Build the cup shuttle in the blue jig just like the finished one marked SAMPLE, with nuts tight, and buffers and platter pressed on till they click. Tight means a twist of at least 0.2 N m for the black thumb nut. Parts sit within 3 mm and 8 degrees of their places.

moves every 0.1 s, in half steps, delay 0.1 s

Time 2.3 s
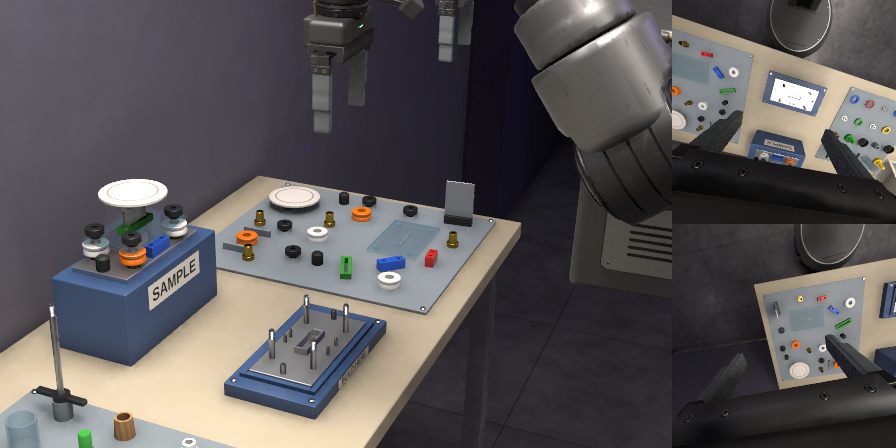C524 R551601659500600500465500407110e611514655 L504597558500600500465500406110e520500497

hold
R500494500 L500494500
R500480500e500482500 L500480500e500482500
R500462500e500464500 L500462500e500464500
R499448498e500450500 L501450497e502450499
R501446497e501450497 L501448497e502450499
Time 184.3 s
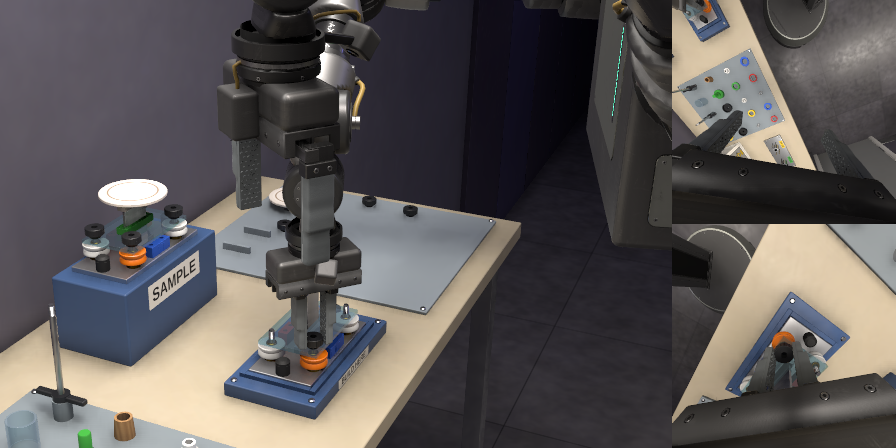C524 R496664533500600501405500469024e506556580 L491582438500600500549500413110e530501391

R501500502500628500500
R501500502500630500500
R501500502500628500500e504530514
R501500502500630500500
R501500502500628500500
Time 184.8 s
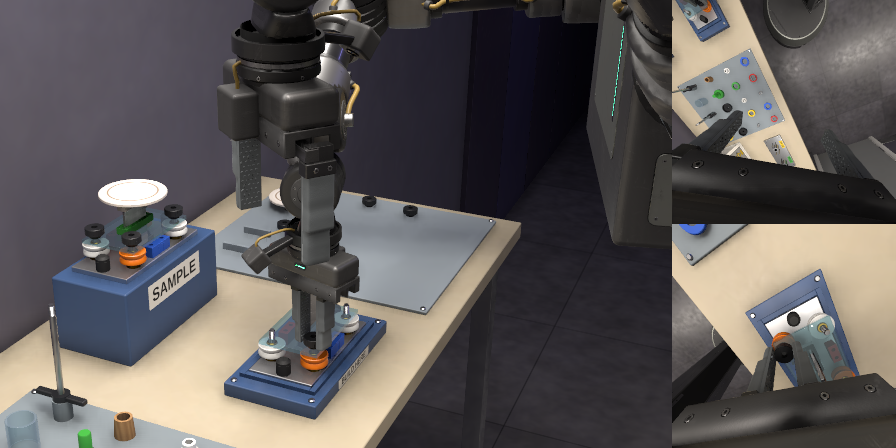C524 R496664534500600500439500580024e507566586 L491582438500600500548500413110e530500391

R503500501500628500500
R503500501500630500500e502518505
R503500501500628500500e501506502
R502500499500628500500e500500500
R502500499500628500500e500502500
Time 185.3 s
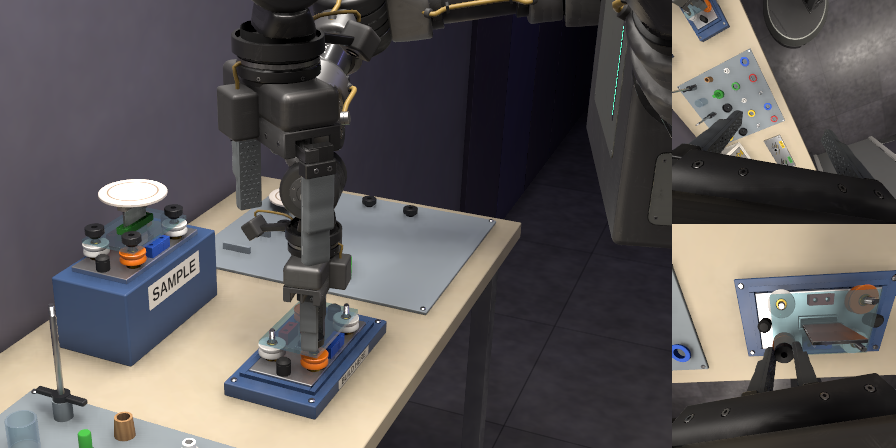C524 R496664534500600500545500589024e508570588 L491582438500600500549500413110e530501391

R502500499500628500500e498496496
R502500499500628500500e500500500
R502500499500628500500e499496498
R501500497499628498500e500506496
R501500497499630498500e500500500
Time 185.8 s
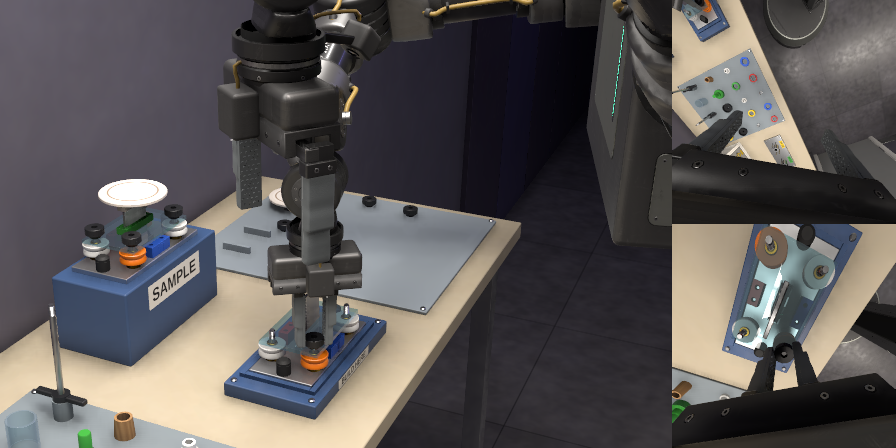C524 R496665534500600500600500499024e508570587 L491582438500600500548500413110e530501391

R501500497499624498500e501500502
R499500498500612500500e499496498
R499500498500590500500e499494498
R499500498500548500500
hold
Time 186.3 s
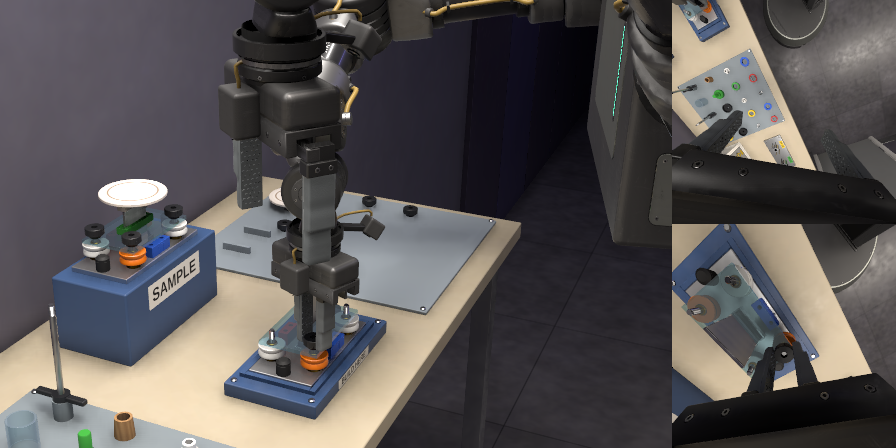C524 R496665534500600500567500426024e508570587 L491582438500600500548500413110e530501391

hold
R500500500500500500510
R500500500499500498508
hold
hold
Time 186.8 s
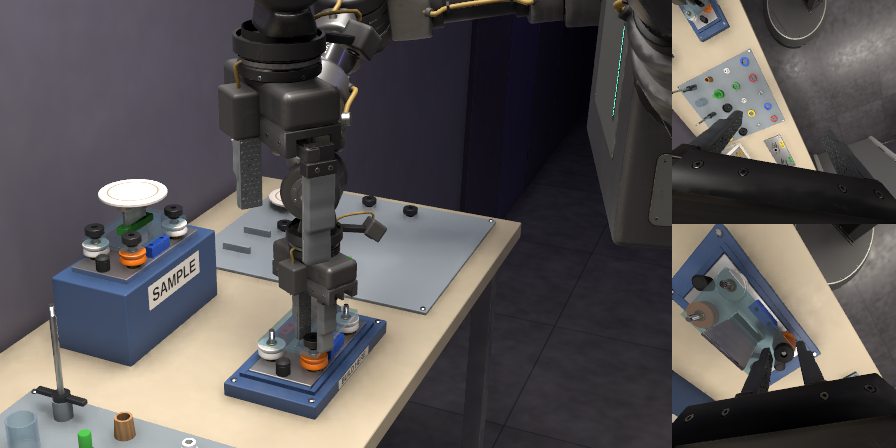C524 R496665534500600500565500424034e507570587 L491582438500600500549500413110e530501391

R500500500500498500500
R500500500498470501500
R500500500498432501500
R501500502501400502500e496472491
R500500500501382502500
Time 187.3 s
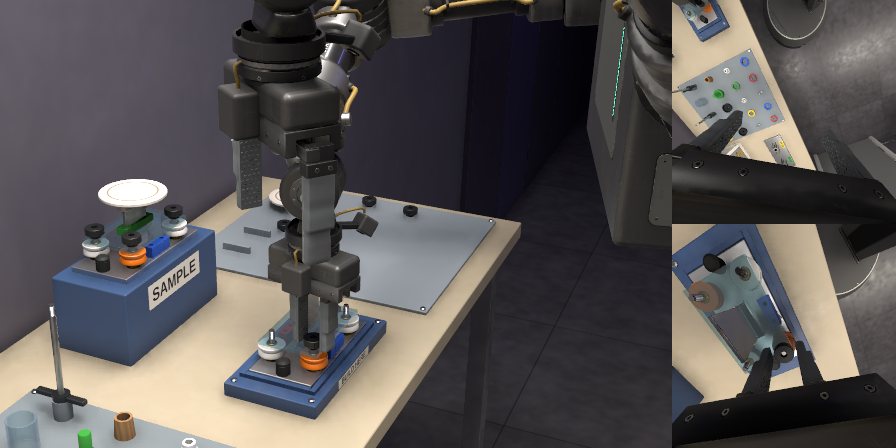C524 R496665534500600500585500447032e507569587 L491582438500600500549500413110e530501391

R500498500500374500500
R502500499500372500500e496468486
R501498502500370500500
R501500502500372500500e497464479
R500498500500372500500
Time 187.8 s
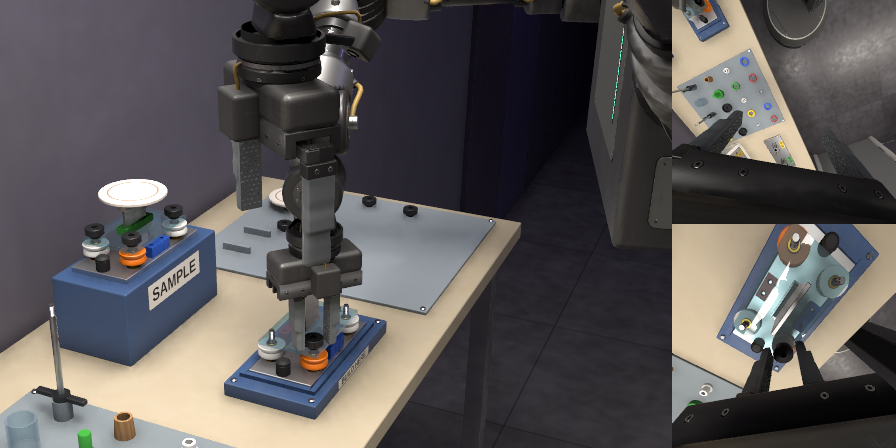C524 R496665534500600500580500560032e506559582 L491582438500600500549500413110e530501391

R500500500500370500500
R500500500500370500500e499480487 Le500502500
R500498500498372501500
R500498500498372501500e500494500
R501498502500370500500e500504504
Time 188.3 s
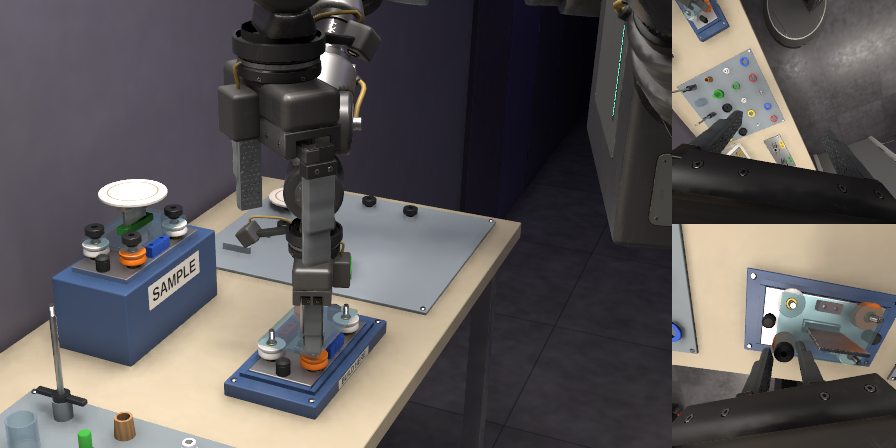C524 R496664534500600500480500598032e506553579 L491582438500600500549500413110e530501391

R500500500500372500500
R499500503500372500500e500500500
R500500500500372500500e499504503
R502500499500372500500e500502500
R500500500500370500500e498500501
